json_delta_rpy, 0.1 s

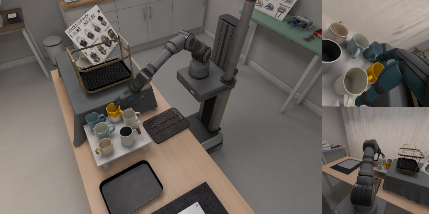R 634 138 288, -1 -1 -100, 91 -41 0, 81, tips 12 -14 101, 18 93 102, 3 93 103. Base. Camera 819 878 1095, -31 -59 -74, -88 48 -1

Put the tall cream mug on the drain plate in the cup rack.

{}
